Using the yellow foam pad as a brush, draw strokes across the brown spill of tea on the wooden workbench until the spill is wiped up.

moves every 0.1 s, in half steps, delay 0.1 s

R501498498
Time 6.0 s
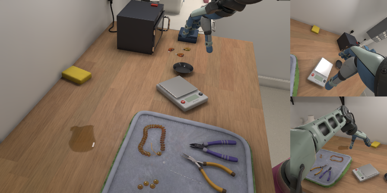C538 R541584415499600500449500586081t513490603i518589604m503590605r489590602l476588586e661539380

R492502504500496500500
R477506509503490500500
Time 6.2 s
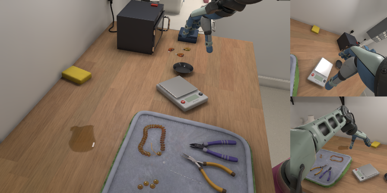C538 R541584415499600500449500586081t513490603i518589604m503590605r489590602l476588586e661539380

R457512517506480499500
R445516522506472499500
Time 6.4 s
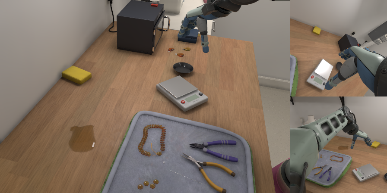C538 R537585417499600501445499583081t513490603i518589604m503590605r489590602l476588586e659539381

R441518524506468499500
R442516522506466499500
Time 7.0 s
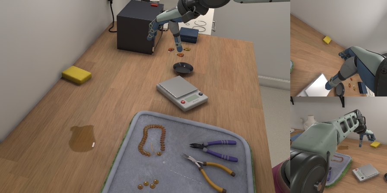C538 R519590425499600509418495557081t513490603i518589604m503590605r489590602l476588586e646539388

R453514518507466501500
R455512517506466499500
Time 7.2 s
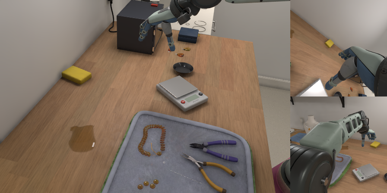C538 R513592427498599511411493545081t513490603i518589604m503590605r489590602l476588586e642539389

R456512518507466498500
R459514518508466499500
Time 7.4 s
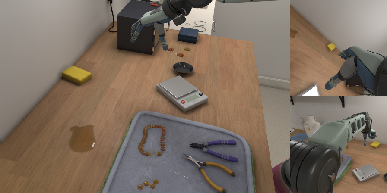C538 R508593429497599513406493533081t513490603i518589604m503590605r489590602l476588586e637540392

R456514515507464501500
R456512518506464499500
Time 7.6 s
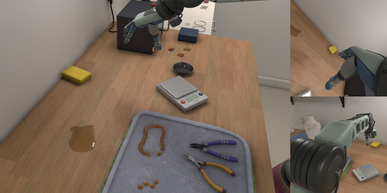C538 R503595431496599516402492520081t513490603i518589604m503590605r489590602l476588586e633541394

R456512518506464499500
R457512517508466499500
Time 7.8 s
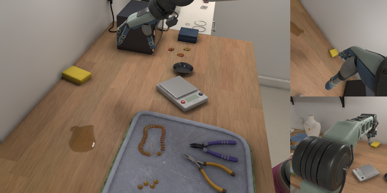C538 R498597434494598517400493506081t513490603i518589604m503590605r489590602l476588586e629542398

R457514517508466499500
R456514518506464499500
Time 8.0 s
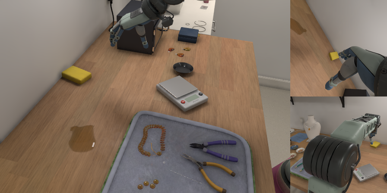C538 R493598436492598520400493493081t513490603i518589604m503590605r489590602l476588586e624543401

R455514520506464499500
R454514521508464499500
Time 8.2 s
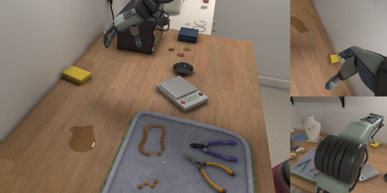C538 R488600438489597520402494480081t513490603i518589604m503590605r489590602l476588586e619545406

R452514520508466499500
R449516520506466499500
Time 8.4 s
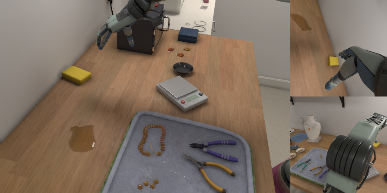C538 R483602441487597522406495467081t513490603i518589604m503590605r489590602l476588586e614548412

R446520520506466499500
R445520525508466499500
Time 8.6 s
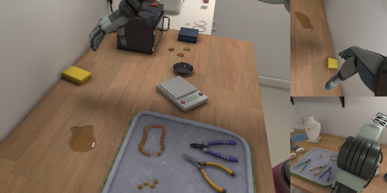C538 R477604443485596522411496455081t513490603i518589604m503590605r489590602l476588586e608552418

R443522525508468499500
R439526527506470499500
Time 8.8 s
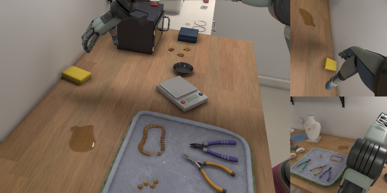C538 R470606446482596524417499444081t513490603i518589604m503590605r489590602l476588586e602558424

R445522522503478500500
R460516516
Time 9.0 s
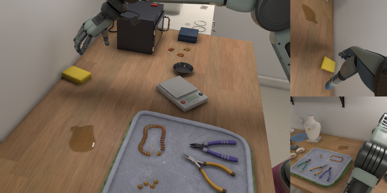C538 R463610449480595523424500436081t513490603i518589604m503590605r489590602l476588586e594565429

R478508508
R493502502
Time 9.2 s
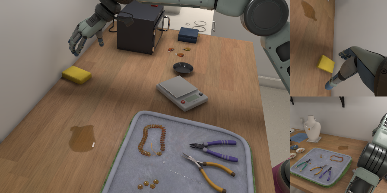C538 R460611450480595523425500434081t513490603i518589604m503590605r489590602l476588586e588570432

hold
hold
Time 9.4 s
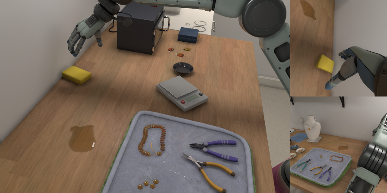C538 R459612451480595523425500434081t513490603i518589604m503590605r489590602l476588586e587571432

hold
hold
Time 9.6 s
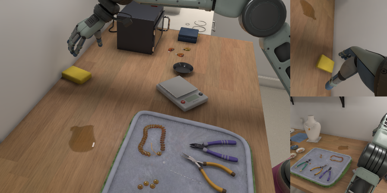C538 R459612451480595523425500434081t513490603i518589604m503590605r489590602l476588586e587571432

hold
R504494498
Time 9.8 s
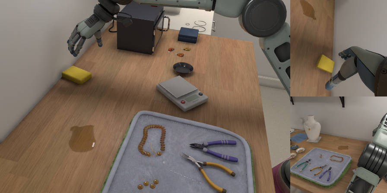C538 R459612451480595523425500434081t513490603i518589604m503590605r489590602l476588586e587571432

hold
hold
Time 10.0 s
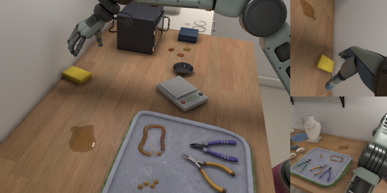C538 R459611450480595523425500434081t513490603i518589604m503590605r489590602l476588586e587571432

hold
R495510491500492500500t500504501i500496501m500496500r500496500l500497502
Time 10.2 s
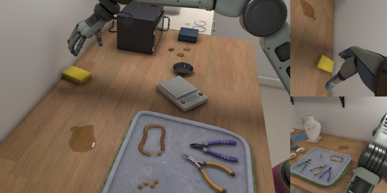C538 R459611450480595523425500434081t513490603i518589604m503590605r489590602l476588586e587570432

R490522484500484500500t500509502m500497500
R486532483500476500500t500502501m500497500l500498501
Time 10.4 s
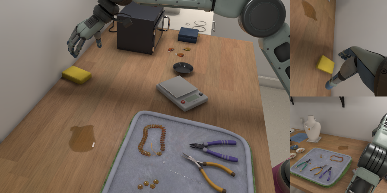C538 R458613449479595522428500431081t513492604i518586605m503587605r490587602l476586587e587571432

R486534483500470500500
R485544487500470500500t500498500
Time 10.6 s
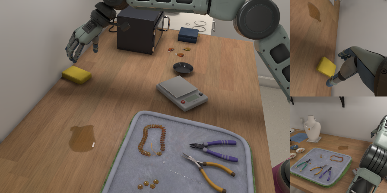C538 R457617448477595520435500424079t513494605i518585605m503586605r490586602l477584588e584574434

R484550492499472502500
R483556499499484502500
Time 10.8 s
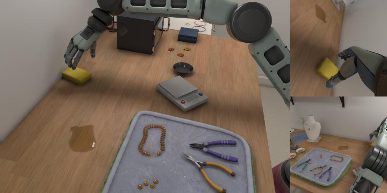C538 R455622446475595518444500417080t513493604i518585605m503586605r490586602l477583588e581578437

R483560504500494500500
R488546505
